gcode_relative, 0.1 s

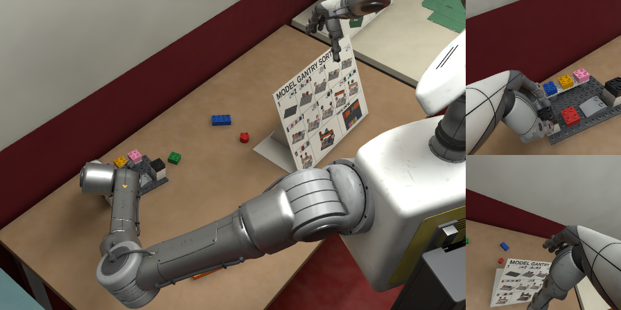R 559 -54 500, 0 0 -100, 100 0 0, 104, tips 9 -10 133, 25 112 135, 7 113 135, -11 113 131. L 632 504 70, 8 -29 -95, -95 -30 1, 25, tips 15 -29 134, 27 -70 135, 7 -70 135, -11 -47 60. Base. Camera -386 624 1306, 61 -30 -74, -37 -93 7

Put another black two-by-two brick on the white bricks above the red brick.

T2 G91 G1 X-1.0 Y-1.2 Z-0.3 A0.0 B0.0 C0.0 S10.2
